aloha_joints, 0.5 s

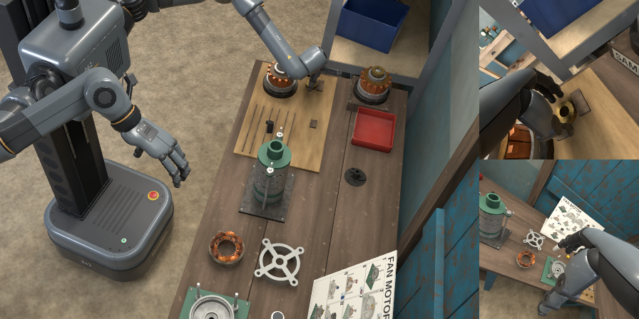R joints 40 102 -1 128 97 -85 48, 478 -288 1185, 0 0 -100, 100 0 0, 96, tips 17 -13 122, 29 106 123, 6 107 125, -18 107 121. L joints 85 60 -112 71 82 -83 134, 632 473 838, -1 1 -100, 24 -97 -1, 52, tips 17 -12 124, 27 -81 125, 6 -81 125, -13 -40 67. Torso joints 590. Base. Camera 877 -877 2143, -20 56 -80, 91 41 5
[1.485, 1.040, -1.949, 1.232, 1.434, -1.442, 2.337, 0.54, 0.017, -0.012, 0.124, 0.027, -0.081, 0.125, 0.006, -0.081, 0.125, -0.013, -0.040, 0.067, 0.696, 1.783, -0.020, 2.228, 1.696, -1.485, 0.839, 1.00, 0.017, -0.013, 0.122, 0.029, 0.106, 0.123, 0.006, 0.107, 0.125, -0.018, 0.107, 0.121, 0.590, 0.000, 0.000, 0.000]

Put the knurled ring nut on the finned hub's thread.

[1.459, 1.018, -1.946, 1.205, 1.428, -1.424, 2.339, 0.54, 0.017, -0.012, 0.124, 0.027, -0.081, 0.125, 0.006, -0.081, 0.125, -0.013, -0.040, 0.067, 0.715, 1.776, -0.038, 2.227, 1.690, -1.491, 0.840, 1.00, 0.017, -0.013, 0.122, 0.029, 0.106, 0.124, 0.006, 0.107, 0.125, -0.018, 0.107, 0.121, 0.589, 0.000, 0.000, 0.000]
